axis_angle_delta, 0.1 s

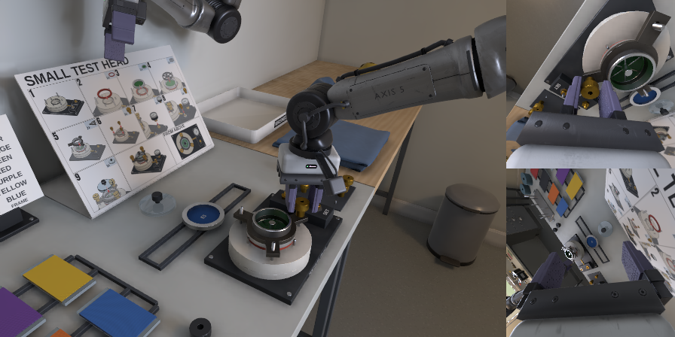R 375 42 315, 3 54 -84, 37 -79 -50, 94. L 36 271 101, 0 0 -100, 100 -5 0, 31. Base. Camera 204 798 464, -13 -87 -49, -99 11 6

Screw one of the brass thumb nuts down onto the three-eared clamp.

right position: 0.0 0.0 0.0
left position: 0.0 0.0 0.0; rotation: -0.51 0.22 -0.83 0.2; gripper: 1.5
base: 0.0 0.0 0.0
